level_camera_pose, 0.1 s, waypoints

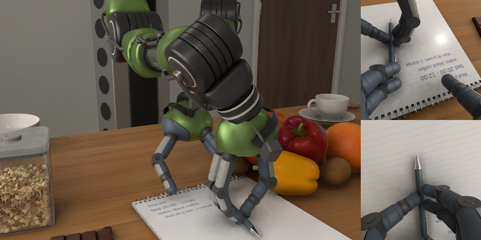R 84 280 507, -5 100 -2, -94 -5 -34, 2, tips 0 -10 144, 12 10 146, -12 9 146. L 20 273 575, 8 69 -72, -99 1 -10, 54, tips 0 37 145, 12 -35 146, -12 -33 146. Camera 303, 0 28 96, 100 1 0
R521570377495600498406495466002t500500500i500500500m500500500 L505568394508569428401501490054t500500500i500500500m500500500

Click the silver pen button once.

R521572377495600498406495466000t500503500i500496498m500496498 L505570393506570429400501492057m500493502
